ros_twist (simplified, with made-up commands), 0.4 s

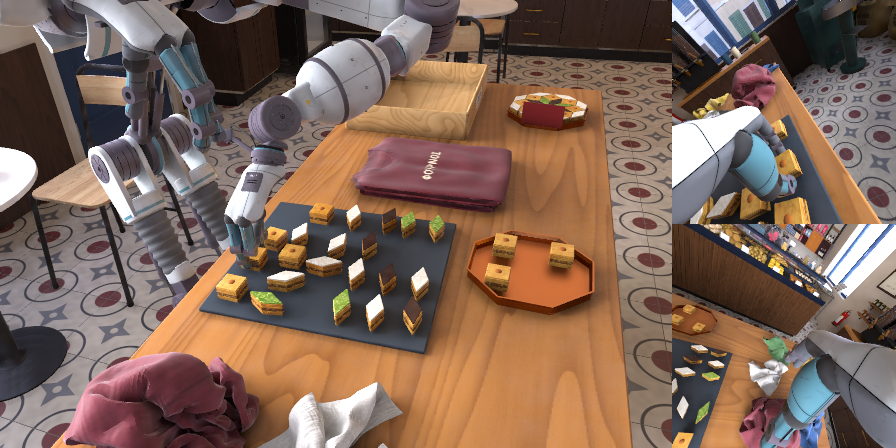R 573 -391 406, 0 0 -100, 100 0 0, 119, tips 21 -14 152, 30 130 154, 6 130 155. L 447 -188 37, 1 -1 -100, -35 94 -2, 21, tips 21 -30 154, 22 -87 155, 9 -54 92. Base. Camera 1122 -764 652, -53 65 -54, 79 61 -5

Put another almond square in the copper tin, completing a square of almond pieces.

right_twist: {linear: {x: 0.000, y: 0.000, z: 0.000}, angular: {x: 0.00, y: 0.00, z: 0.00}}
right_gripper: {position: 0.119}
right_thumb: {thumb_x: 0.000, thumb_y: 0.000, thumb_z: 0.000}
right_index: {index_x: 0.000, index_y: 0.000, index_z: 0.000}
right_middle: {middle_x: 0.000, middle_y: 0.000, middle_z: 0.000}
left_twist: {linear: {x: 0.003, y: 0.001, z: 0.079}, angular: {x: 0.00, y: 0.00, z: 0.00}}
left_gripper: {position: 0.005}
left_thumb: {thumb_x: 0.001, thumb_y: -0.003, thumb_z: 0.000}
left_index: {index_x: 0.001, index_y: 0.003, index_z: 0.000}
left_middle: {middle_x: 0.000, middle_y: 0.000, middle_z: -0.013}
cmd_vel: {linear: {x: 0.000, y: 0.000}, angular: {z: 0.000}}
